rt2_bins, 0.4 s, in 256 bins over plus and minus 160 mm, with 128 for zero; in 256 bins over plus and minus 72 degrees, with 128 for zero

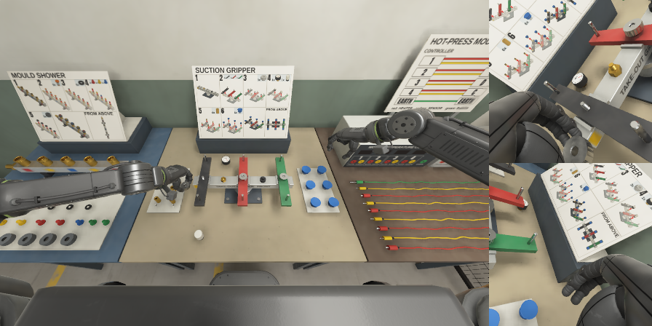R 509 -328 222, 0 0 -100, 77 64 0, 40, tips 13 13 105, 20 65 106, 5 65 105, -9 34 55, -18 33 50. L 423 211 141, 0 0 -100, -93 36 0, 23, tips 13 -20 104, 20 -56 105, 5 -56 105, -8 -35 47, -18 -35 43. Base. Head 0 52. Camera 128 0 649, 61 0 -79, 0 -100 0

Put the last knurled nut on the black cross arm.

0 128 128 128 128 128 128 129 128 128 128 128 128 128 128 128 128 128 128 128 128 128 128 157 99 136 128 127 151 230 128 128 128 128 128 128 128 128 128 128 128 128 128 128 128 128 128 128 128 128
